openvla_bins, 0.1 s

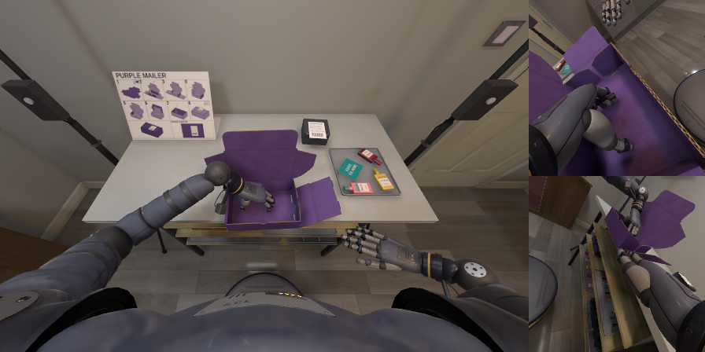R 325 262 559, -25 43 87, -83 -55 4, 29, tips 55 104 74, 27 144 97, 4 151 105, -18 145 97, -40 123 85. L -29 123 658, 2 61 79, -100 1 1, 78, tips 15 1 125, 21 -90 126, 3 -93 125, -12 -94 121, -28 -95 107. Base. Head 0 54. Camera 919, 0 -58 -81

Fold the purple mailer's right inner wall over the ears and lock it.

138 126 124 124 132 120 80 128 128 128 128 128 128 128 128 129 128 128 128 128 128 128 128 128 128 128 128 128 167 128 128 128 128 128 128 128 128 128 128 128 128 128 128 128 128 128 128 128 128
